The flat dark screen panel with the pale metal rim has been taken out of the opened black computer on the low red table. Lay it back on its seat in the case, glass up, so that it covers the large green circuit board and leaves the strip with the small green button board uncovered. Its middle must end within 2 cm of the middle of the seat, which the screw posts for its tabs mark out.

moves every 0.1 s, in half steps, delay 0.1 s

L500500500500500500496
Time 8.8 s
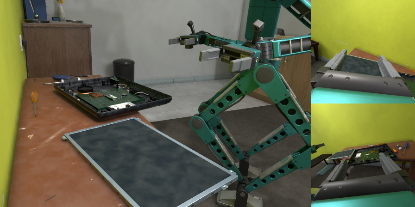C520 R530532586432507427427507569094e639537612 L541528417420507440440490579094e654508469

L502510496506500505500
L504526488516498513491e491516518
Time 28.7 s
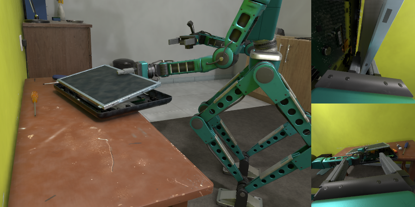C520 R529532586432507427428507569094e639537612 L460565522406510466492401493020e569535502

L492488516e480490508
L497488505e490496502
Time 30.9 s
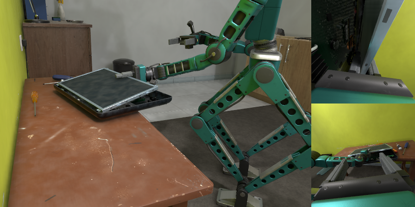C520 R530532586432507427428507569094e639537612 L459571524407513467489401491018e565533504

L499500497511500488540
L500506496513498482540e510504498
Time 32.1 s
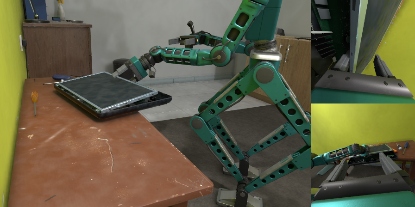C520 R530532586432507427428507569094e639537612 L462574527421557478453421461067e569535502

L514498512e505504491
L505496507e500502496
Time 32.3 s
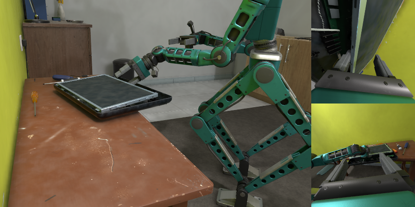C520 R530532586432507427428507569094e639537612 L464574528421557478453421461067e569535501

L498496504e497498501
L493496505
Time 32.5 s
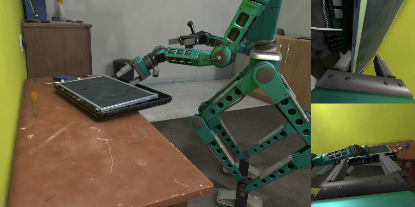C520 R530532586432507427428507569094e639537612 L464574529421558478453421461067e569535501

L492496507
L489494508
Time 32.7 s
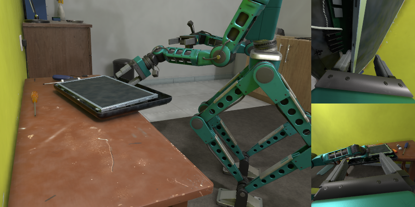C520 R530532586432507427428507569094e639537612 L464574529422558478453421461068e568535501

L492494507
L498494508
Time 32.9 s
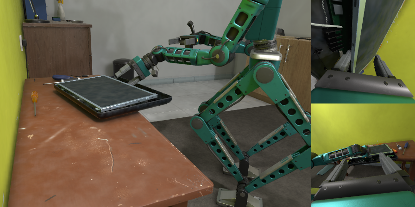C520 R530532586432507427428507569094e639537612 L463574530422558478452421461068e567535502

L505494512
L513496518
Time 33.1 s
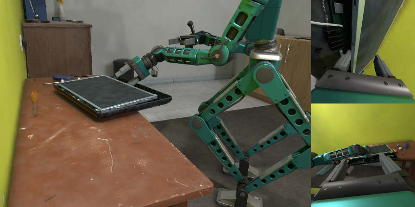C520 R530532586432507427428507569094e639537612 L463574531422558478453421461067e568534503

L520500519e508504497
L515502510e501504489
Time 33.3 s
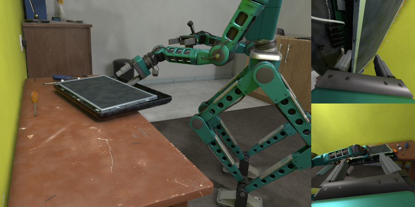C520 R530532586432507427428507569094e639537612 L465573533421557478453421461067e568535503

L508504502e497502487
hold
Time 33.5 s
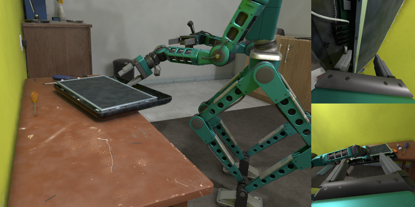C520 R530532586432507427428507569094e639537612 L466573534421557478453421461066e568535502

hold
hold
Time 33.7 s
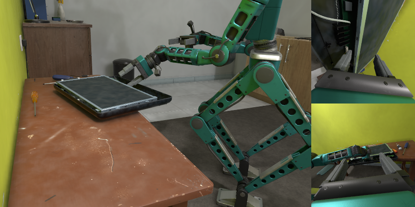C520 R530532586432507427428507569094e639537612 L466574534421557478453421461066e568535501

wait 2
L500502500
L499506502
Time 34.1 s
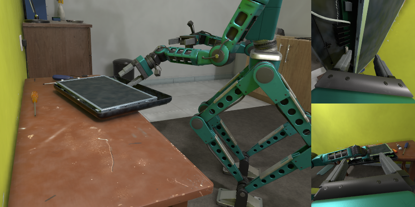C520 R530532586432507427428507569094e639537612 L466574534421557478453421461066e568535501

L497506501
hold
